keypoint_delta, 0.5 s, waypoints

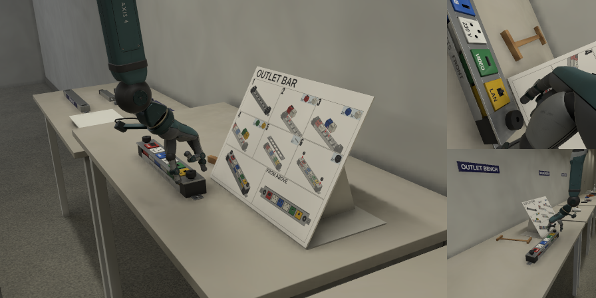R -104 437 1127, 18 97 -14, 65 -1 76, 48, tips 15 4 124, 15 90 126, 6 44 74. Base. Camera 1343, -2 32 95, 100 6 0

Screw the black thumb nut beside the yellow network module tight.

R458516506610467504549468478t500519500i500481500m500500500 B500500500
